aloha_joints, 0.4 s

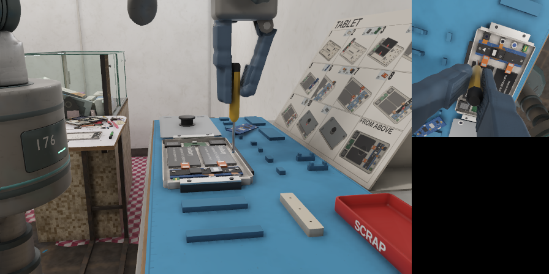R joints 16 37 93 0 50 -126, 601 -160 136, 1 0 -100, -94 -35 -1, 13. Torso joints 246. Base. Camera 675 -642 203, -21 94 -26, 98 22 0
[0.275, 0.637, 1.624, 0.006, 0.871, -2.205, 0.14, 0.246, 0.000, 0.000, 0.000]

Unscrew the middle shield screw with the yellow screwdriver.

[0.318, 0.592, 1.722, -0.002, 0.827, -2.242, 0.04, 0.246, 0.000, 0.000, 0.000]
